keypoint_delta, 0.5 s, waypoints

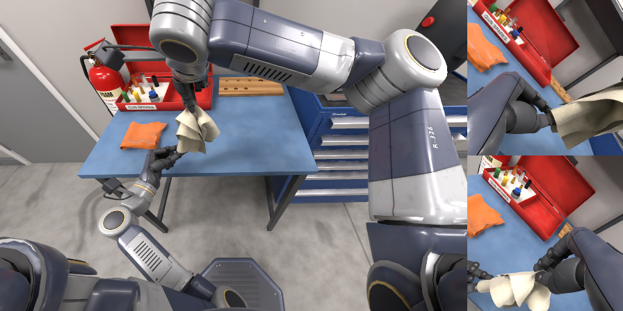R -107 259 362, -2 100 8, -28 -8 96, 0, tips 14 37 125, 23 47 125, 5 47 124, -10 43 56, -22 42 51. L -156 397 331, 82 1 57, 57 0 -82, 0, tips 15 -40 126, 16 -55 126, 7 -43 74, -10 -40 66, -22 -39 60. Base. Head 0 52. Camera 1340, 0 79 61, 100 0 0

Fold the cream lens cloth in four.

R500500500t504532485i496486494m500489493r500500500l501499501 Lt501485494i502516494m500500495r500500495l501500496
